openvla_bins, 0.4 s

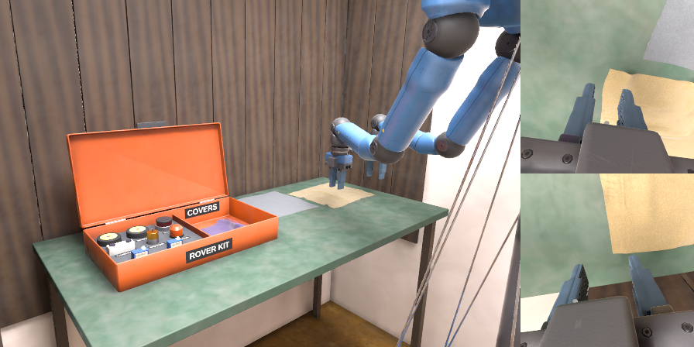R 498 6 1639, -1 97 24, -64 -19 75, 50. L 297 44 1473, -3 97 25, -64 -21 74, 30. Base. Camera 492, 1 -97 -24

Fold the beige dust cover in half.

128 128 128 128 128 128 136 148 126 147 125 128 125 81 128 128 128
